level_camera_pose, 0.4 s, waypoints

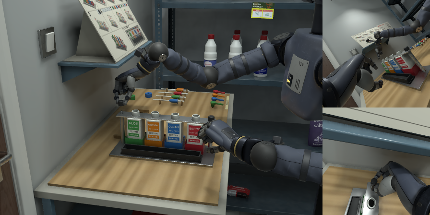R -150 424 1196, -20 91 -37, -88 0 47, 7, tips 16 31 124, 16 61 126, 7 45 63, -10 43 56, -22 42 51. L 129 461 936, -48 64 60, 40 77 -50, 24, tips 15 -20 124, 15 -74 126, 7 -43 74, -10 -40 66, -22 -39 60. Base. Camera 610, 0 35 94, 100 1 0
R463606549480591463412500547007t500500500i500500500m500500500r500500500l500500500 L532615484452564560540577450024t500500500i500500500m500500500r500500500l500500500 B500500500

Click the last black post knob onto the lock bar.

R463609550478591464412497547000t502516494i503483494r499500500 Lm499500500
